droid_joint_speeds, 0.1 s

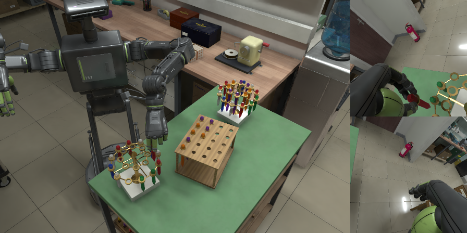R joints 129 68 -82 114 -85 98 -134, 397 -299 414, -1 0 -100, 100 0 -1, 96, tips 15 -12 123, 21 106 124, 4 106 125, -13 107 122, -28 104 102. L joints 117 33 -109 76 93 -60 34, 631 171 301, 0 0 -100, -98 18 0, 9, tips 14 -34 125, 25 -59 126, 6 -58 125, -10 -41 60, -21 -40 54. Torso joints 461. Base. Camera 1297 84 1067, -71 18 -68, 25 97 0

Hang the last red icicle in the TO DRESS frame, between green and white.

[0.00, 0.00, 0.00, 0.00, 0.00, 0.00, 0.00, 0.00, 0.000, 0.000, 0.000, 0.000, 0.000, 0.000, 0.000, 0.000, 0.000, 0.000, 0.000, 0.000, 0.000, 0.000, 0.000, -0.24, -0.69, 0.21, -0.73, 0.11, -0.09, -0.28, 1.00, 0.000, 0.000, 0.000, 0.000, 0.000, 0.000, 0.000, 0.000, 0.000, 0.000, 0.000, 0.000, 0.000, 0.000, 0.000, 0.000, 0.000, 0.000, 0.00]
